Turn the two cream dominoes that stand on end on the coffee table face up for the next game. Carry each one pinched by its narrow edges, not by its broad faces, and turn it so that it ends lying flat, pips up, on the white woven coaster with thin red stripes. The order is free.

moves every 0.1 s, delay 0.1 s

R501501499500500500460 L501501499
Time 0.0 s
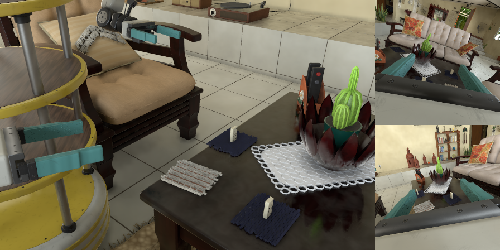C529 R463573370586507550551490414110e387483344 L489567519580507440441491420110e444481588

R504502499501502502460
R510504500503504504460
R517507501506507506500
R523510501507509509460
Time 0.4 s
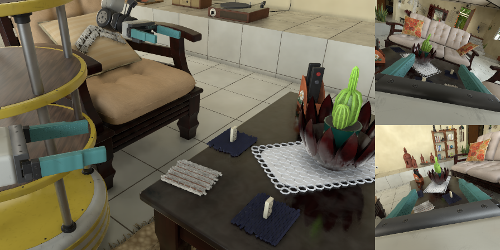C529 R466573371588509547547495412093e387483345 L489567519580507440441491420110e444481588

R526512501507510512500
R527514500507511513500
R528516499507511514500
R529517499507510514500
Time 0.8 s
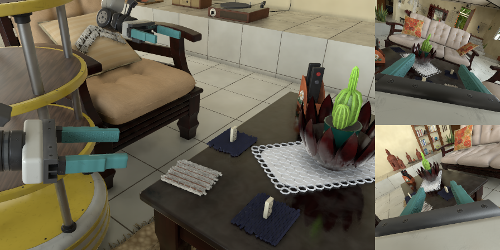C529 R477579371592521534532512406064e392481345 L489567519580507440441491420110e444481588

R529517499506510515500
R530518498505509516500
R531519497504508516500
R532521497504507517500
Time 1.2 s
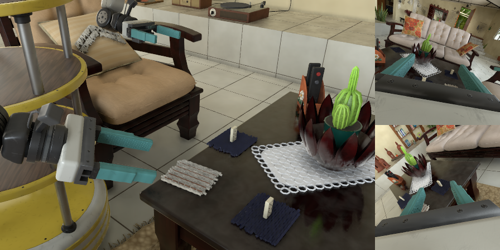C529 R490586371589539524514526404064e401477347 L489567519580507440441491420110e444481588

R533522497503506518500
R536522498503505518500
R538524499503504518500
R539526502504502518500
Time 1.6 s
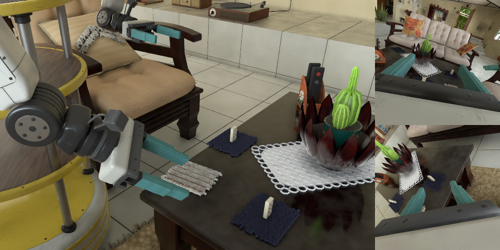C529 R506595371578560519499532405064e417474352 L489567519580507440441491420110e444481588

R539525504504500516500
R536522505503500514500
R535521508503500512500
R539520513504501510500
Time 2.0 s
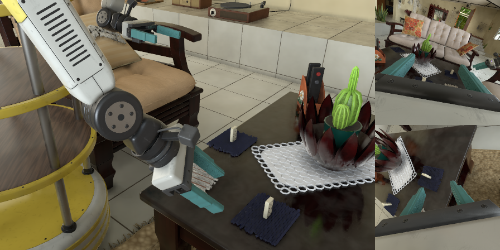C529 R522605374562575522491536407064e434478361 L489567519580507440441491420110e444481588

R541521520504502508500
R540520527501505506500
R537517529499508504500
R527512523498509503500
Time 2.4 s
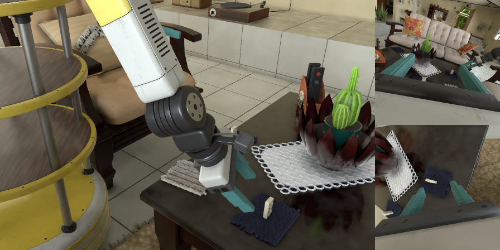C529 R539613384555581523483537409064e456484381 L489567519580507440441491420110e444481588

R516509515496508502500
R511508511496507502500
R509508513496507502500e485519484
R511507513495509503500e475531474
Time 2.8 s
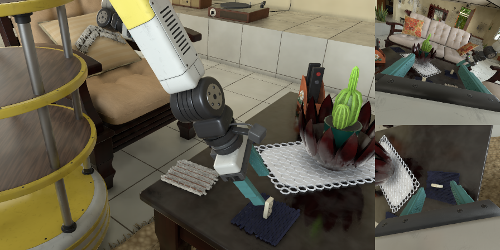C529 R546617392554583512472531409064e460487387 L489567519580507440441491420110e444481588

R512504508493512505500e487529490
R511505509491514506500
R509507508490514507500
R506507506491513508500
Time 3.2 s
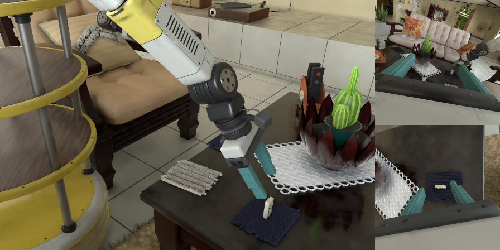C529 R550619398548588493453518414064e456498384 L489567519580507440441491420110e444481588

R502507504492513508500
R501506502493511507500
R500505501495507506500
R500503500497504504500
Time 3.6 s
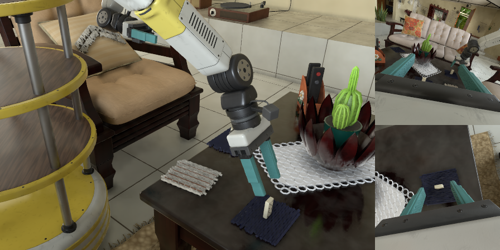C529 R551621399535591475438503422064e464501397 L489567519580507440441491420110e444481588

hold
hold
R500501499
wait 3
R500502499
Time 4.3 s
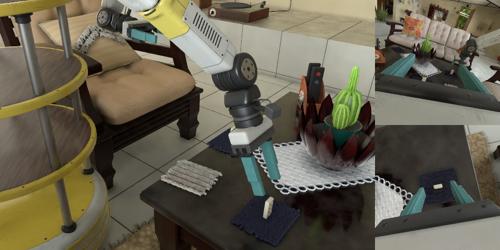C529 R551622399532591473436500423064e465503401 L489567519580507440441491420110e444481588

hold
hold
R501501499
hold
R501502499500500500478
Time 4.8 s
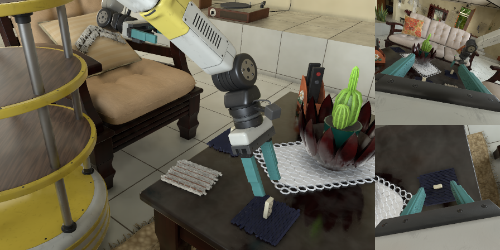C529 R551622399532591473436500423064e465503401 L489567519580507440441491420110e444481588

R503509497
R506516495500501500500
R507518494
R507517494
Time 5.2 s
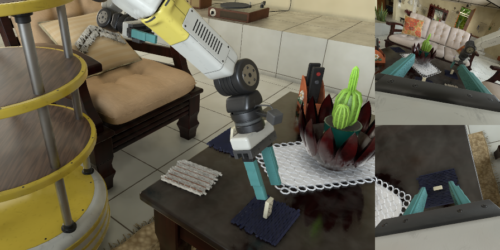C529 R552625398532591473435500424045e465508403 L489567519580507440441491420110e444481588

R507515495
R505512496
R502507497
hold
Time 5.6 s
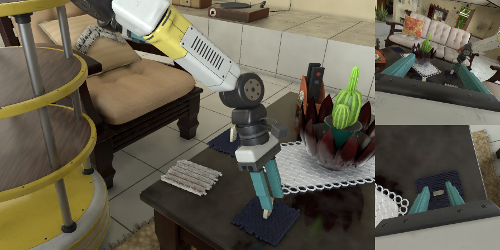C529 R555631396532591473435500424042e464517409 L489567519580507440441491420110e444481588

hold
R501501499500500500479
hold
R501501500
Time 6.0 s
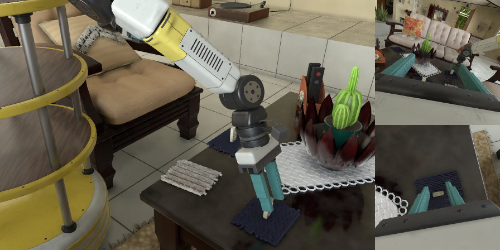C529 R555632396532591472435500424042e464517410 L489567519580507440441491420110e444481588

hold
hold
hold
R500500499500500499500
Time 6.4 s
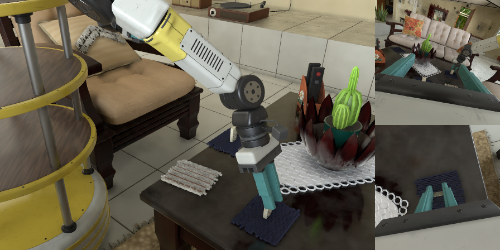C529 R555632396532591472435500424024e464517410 L489567519580507440441491420110e444481588

R499493500499500498495
R497487500497500497500
R496487500497500497500
R495490500498500497500
